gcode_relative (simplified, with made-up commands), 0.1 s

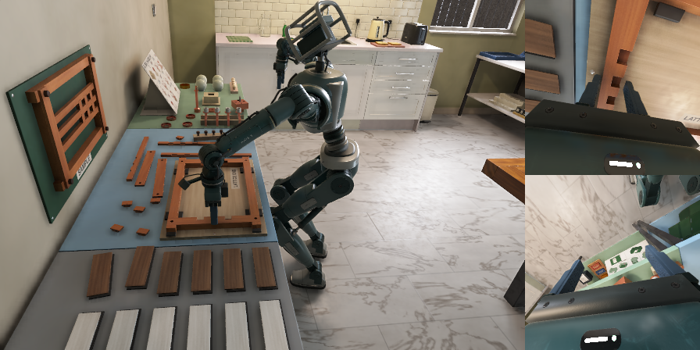R 242 -388 187, 0 0 -100, 0 100 0, 110. L 281 688 49, -2 -1 -100, 31 -95 0, 42. Base. Camera -7 1519 712, 15 -85 -50, -98 -19 5

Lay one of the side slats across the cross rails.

T2 G91 G1 X1.3 Y-3.7 Z11.1 A0.1 B0.0 C-2.9 S42.0
